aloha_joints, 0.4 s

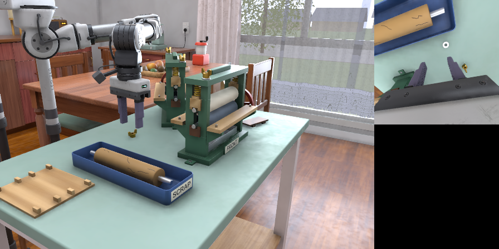R joints -44 96 88 126 -96 -88 32, 607 -129 948, 0 0 -100, -92 40 0, 52. Torso joints 662. Base. Camera 965 -887 1229, -24 91 -33, 97 26 1
[-0.765, 1.684, 1.543, 2.198, -1.678, -1.527, 0.553, 0.48, 0.662, 0.000, 0.000, 0.000]

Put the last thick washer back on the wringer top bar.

[-0.768, 1.605, 1.723, 2.313, -1.491, -1.438, 0.321, 0.48, 0.662, 0.000, 0.000, 0.000]
